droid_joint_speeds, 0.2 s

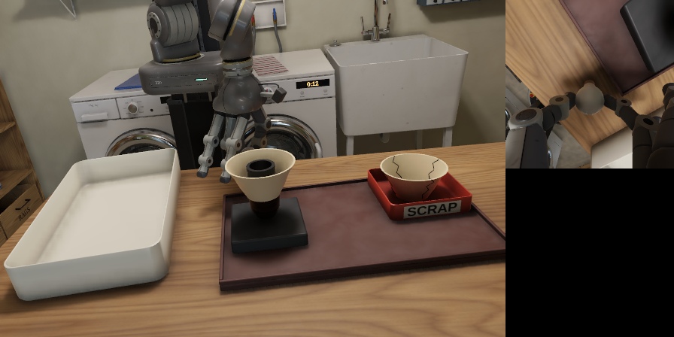R joints -53 28 -21 119 6 41 36, 443 264 84, 1 0 -100, 90 -43 1, 40, tips 0 -33 175, 30 116 164, 0 31 177, -30 116 165. Torso joints 789. Camera 1251 458 440, -88 -21 -42, -17 98 -11

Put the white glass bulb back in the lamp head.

[-0.12, -0.17, -0.13, -0.02, -0.13, 0.23, 0.00, 0.83, 0.000, 0.005, 0.000, 0.000, -0.025, 0.017, 0.000, -0.008, 0.000, 0.000, -0.028, 0.019, 0.001]
